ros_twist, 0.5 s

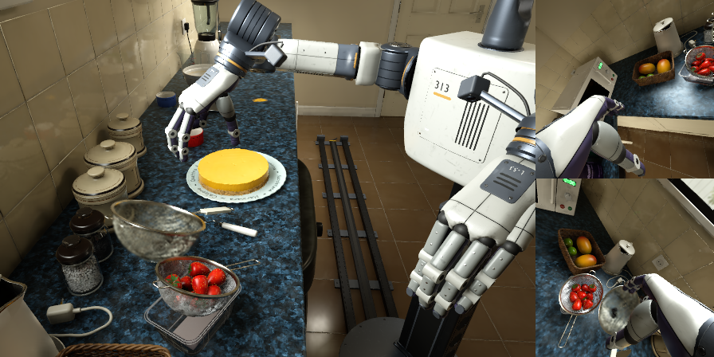R 602 -175 345, 0 0 -100, 100 -3 0, 91, tips 15 -7 124, 24 97 126, 6 100 125, -10 40 67, -21 39 61. L 501 253 350, 0 0 -100, -100 0 0, 96, tips 15 12 123, 21 -106 124, 4 -106 125, -13 -107 122, -28 -104 102. Base. Camera 849 399 665, -46 -71 -53, -84 54 1

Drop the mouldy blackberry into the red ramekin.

right_twist: {linear: {x: 0.049, y: -0.054, z: -0.101}, angular: {x: -0.06, y: -0.02, z: -0.67}}
right_gripper: {position: 0.045}
right_thumb: {thumb_x: 0.000, thumb_y: 0.038, thumb_z: 0.001}
right_index: {index_x: -0.001, index_y: -0.031, index_z: 0.001}
right_middle: {middle_x: 0.000, middle_y: -0.035, middle_z: 0.000}
right_ring: {ring_x: 0.000, ring_y: 0.000, ring_z: 0.000}
right_little: {little_x: 0.000, little_y: 0.000, little_z: 0.000}
left_twist: {linear: {x: 0.000, y: 0.000, z: 0.000}, angular: {x: 0.00, y: 0.00, z: 0.00}}
left_gripper: {position: 0.096}
left_thumb: {thumb_x: 0.000, thumb_y: 0.000, thumb_z: 0.000}
left_index: {index_x: 0.000, index_y: 0.000, index_z: 0.000}
left_middle: {middle_x: 0.000, middle_y: 0.000, middle_z: 0.000}
left_ring: {ring_x: 0.000, ring_y: 0.000, ring_z: 0.000}
left_little: {little_x: 0.000, little_y: 0.000, little_z: 0.000}
cmd_vel: {linear: {x: 0.000, y: 0.000}, angular: {z: 0.000}}
